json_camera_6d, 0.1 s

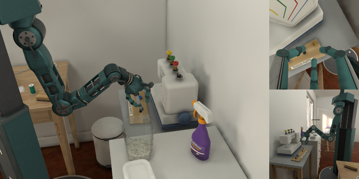R 30 72 1385, 30 78 55, -78 53 -33, 43, tips 0 -36 153, 23 13 153, -23 13 153. Base. Camera 909, -5 -84 -53
{"arm": {"position": [0.030, 0.072, 1.385], "rotation": [0.548, 0.334, -0.767, -0.781, 0.533, -0.326], "gripper": 0.043, "thumb": [0.000, -0.036, 0.153], "index": [0.023, 0.013, 0.153], "middle": [-0.023, 0.013, 0.153]}, "base": [0.000, 0.000, 0.000]}

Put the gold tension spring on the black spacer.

{"arm": {"position": [0.046, 0.097, 1.407], "rotation": [0.535, 0.383, -0.753, -0.826, 0.424, -0.371], "gripper": 0.032, "thumb": [0.000, -0.029, 0.152], "index": [0.020, 0.011, 0.152], "middle": [-0.020, 0.011, 0.152]}, "base": [0.000, 0.000, 0.000]}
